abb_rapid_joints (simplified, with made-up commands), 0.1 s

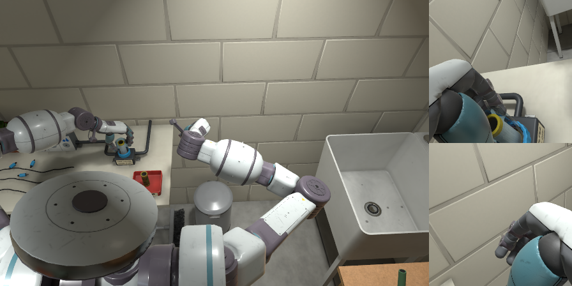R joints 81 49 -61 129 23 -92 130, 714 -132 249, 54 44 -72, 64 -77 1, 48, tips 21 23 153, 30 92 154, 6 92 154. L joints 120 50 -115 95 107 -36 -20, 762 188 111, 0 0 -100, -56 83 0, 42, tips 21 -26 153, 30 -90 154, 5 -88 155. Torso joints 491. Base. Camera -195 -202 1205, 66 -3 -75, -4 -100 0
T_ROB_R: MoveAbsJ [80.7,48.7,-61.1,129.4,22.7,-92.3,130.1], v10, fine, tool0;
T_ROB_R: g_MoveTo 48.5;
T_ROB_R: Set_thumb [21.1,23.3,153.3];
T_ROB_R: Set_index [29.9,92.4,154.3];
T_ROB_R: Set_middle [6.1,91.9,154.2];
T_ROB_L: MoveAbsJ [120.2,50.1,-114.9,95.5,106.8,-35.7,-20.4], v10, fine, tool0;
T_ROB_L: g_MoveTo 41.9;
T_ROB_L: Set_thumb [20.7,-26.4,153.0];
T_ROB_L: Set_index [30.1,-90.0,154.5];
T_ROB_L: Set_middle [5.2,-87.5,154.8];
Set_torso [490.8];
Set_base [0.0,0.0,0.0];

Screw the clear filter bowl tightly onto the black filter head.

T_ROB_R: MoveAbsJ [80.6,48.8,-61.0,129.4,22.7,-92.2,130.2], v10, fine, tool0;
T_ROB_R: g_MoveTo 48.0;
T_ROB_R: Set_thumb [20.9,23.4,153.3];
T_ROB_R: Set_index [29.9,92.4,154.2];
T_ROB_R: Set_middle [6.2,91.4,154.2];
T_ROB_L: MoveAbsJ [114.9,49.4,-107.4,90.4,117.0,-44.6,-42.5], v300, fine, tool0;
T_ROB_L: g_MoveTo 27.4;
T_ROB_L: Set_thumb [24.2,-62.7,142.0];
T_ROB_L: Set_index [28.9,-64.3,147.4];
T_ROB_L: Set_middle [6.3,-73.7,150.4];
Set_base [0.0,-0.1,0.0];
